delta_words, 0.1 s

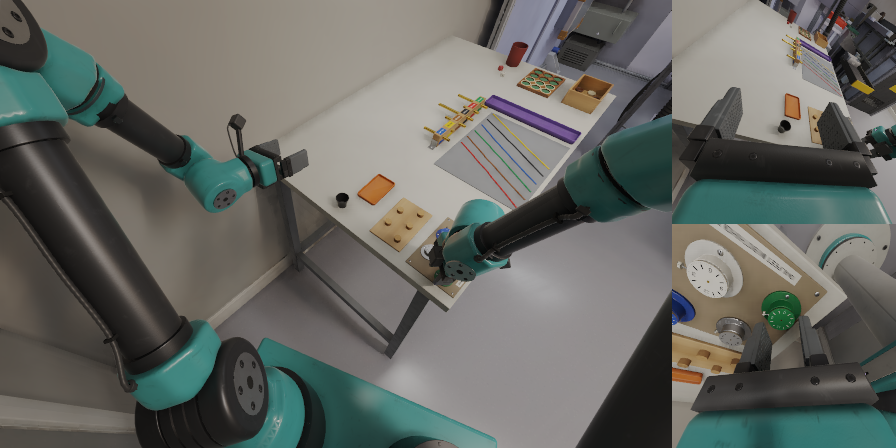R 246 655 328, -9 100 1, 2 1 -100, 36. L -111 485 546, 69 16 70, 72 -26 -65, 94. Camera 691, 0 81 58, 100 0 0

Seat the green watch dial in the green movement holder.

R right 1 up 6 tipnear 1 tipright 4
